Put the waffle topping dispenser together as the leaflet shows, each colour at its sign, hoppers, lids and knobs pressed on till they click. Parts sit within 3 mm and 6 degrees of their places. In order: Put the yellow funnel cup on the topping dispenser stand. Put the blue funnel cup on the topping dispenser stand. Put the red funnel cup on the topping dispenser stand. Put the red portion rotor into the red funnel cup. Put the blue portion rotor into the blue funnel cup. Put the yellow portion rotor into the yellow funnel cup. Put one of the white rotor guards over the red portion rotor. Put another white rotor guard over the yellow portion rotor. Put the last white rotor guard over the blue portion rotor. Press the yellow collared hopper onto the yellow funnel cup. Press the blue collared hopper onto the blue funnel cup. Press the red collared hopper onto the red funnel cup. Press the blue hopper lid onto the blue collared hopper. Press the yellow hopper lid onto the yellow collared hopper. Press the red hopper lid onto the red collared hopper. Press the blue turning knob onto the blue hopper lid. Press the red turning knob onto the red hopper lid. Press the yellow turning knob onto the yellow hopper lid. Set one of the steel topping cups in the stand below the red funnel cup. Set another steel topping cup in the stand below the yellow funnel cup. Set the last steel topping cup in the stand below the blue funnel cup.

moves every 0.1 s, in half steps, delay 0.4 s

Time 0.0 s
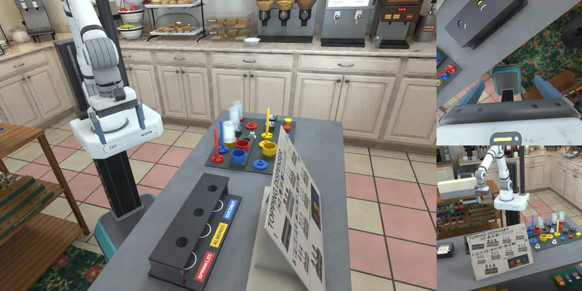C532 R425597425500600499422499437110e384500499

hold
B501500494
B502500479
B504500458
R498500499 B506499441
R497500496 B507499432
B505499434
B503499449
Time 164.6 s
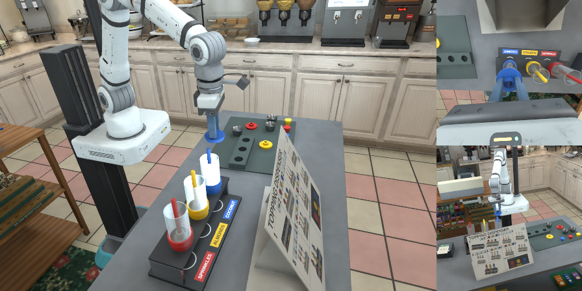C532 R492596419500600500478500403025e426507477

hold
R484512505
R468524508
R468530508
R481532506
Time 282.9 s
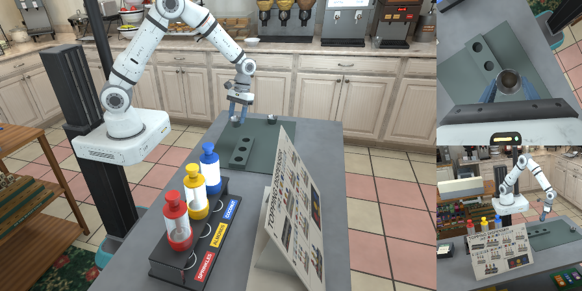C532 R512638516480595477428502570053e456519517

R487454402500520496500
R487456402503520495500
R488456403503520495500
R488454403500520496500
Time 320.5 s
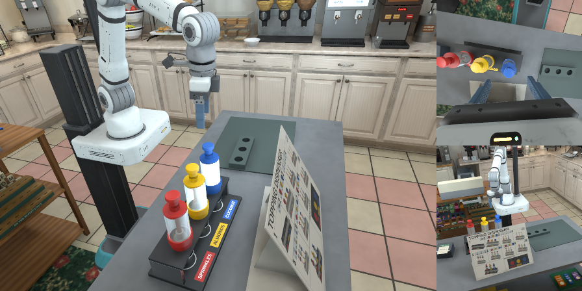C532 R484585421493600501511500599080e422504481

hold
hold
hold
hold
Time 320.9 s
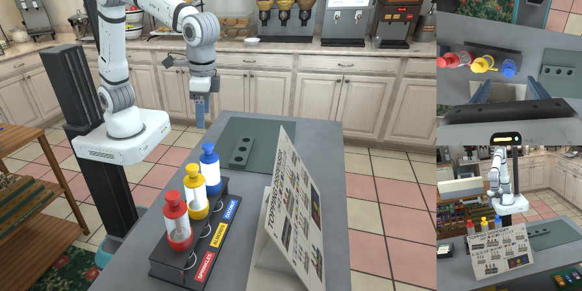C532 R484585421493600501511500599080e422504481

hold
hold
hold
hold
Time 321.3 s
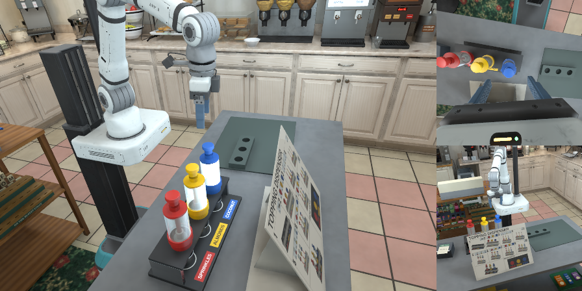C532 R484585421493600501511500599080e422504481

done
